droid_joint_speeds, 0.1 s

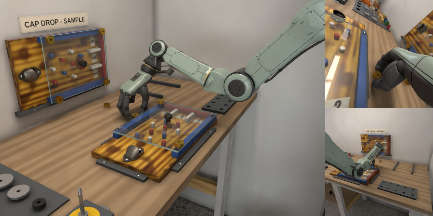R joints -36 32 77 33 -91 -58, 509 465 21, 0 0 -100, -18 98 0, 37, tips 19 28 148, 31 84 150, 8 84 150, -14 49 79. Torso joints 644. Base. Camera -454 685 455, 87 -30 -39, -33 -95 0

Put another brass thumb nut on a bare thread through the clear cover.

[0.00, 0.00, -0.01, 0.00, 0.00, 0.00, 0.76, 0.000, 0.000, 0.000, 0.000, 0.000, 0.000, 0.000, 0.000, 0.000, 0.000, 0.000, 0.000, 0.000, 0.000, 0.000, 0.00]
